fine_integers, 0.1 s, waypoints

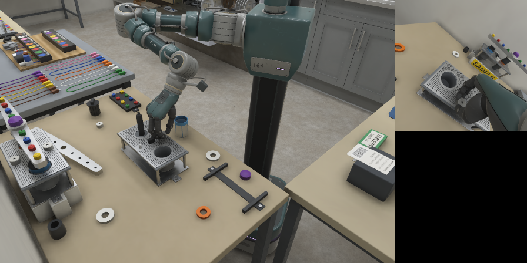R 427 -226 890, 1 1 -100, 92 -38 1, 12, tips 12 34 123, 23 56 123, 9 66 126, -10 43 56, -22 42 51. Base. Camera 1063 172 1458, -73 -32 -60, -40 92 -1
42715,-22639,89016,26122,17448,166,1247,1172,3354,12305,2261,5606,12304,855,6596,12646,-1006,4270,5577,-2191,4179,5117,0,0,0

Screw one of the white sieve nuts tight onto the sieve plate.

42662,-23424,88539,28603,13136,-272,48,1750,5592,11465,2194,5376,12209,515,4951,11945,-1058,4224,5609,-2125,4116,5128,-3,-12,-7
